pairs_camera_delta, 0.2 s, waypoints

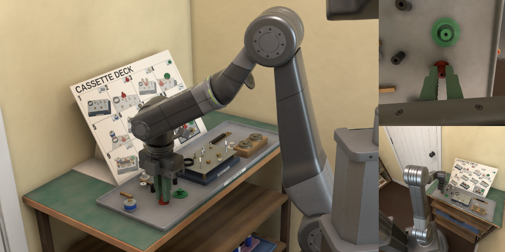R -66 177 1359, 4 92 40, 80 21 -56, 11. Base. Camera 1531, -4 -92 -40

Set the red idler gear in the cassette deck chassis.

position x=-1 y=-18 z=-8 grip=-3 | base forward=+0 left=+0 turn_left=+0.0
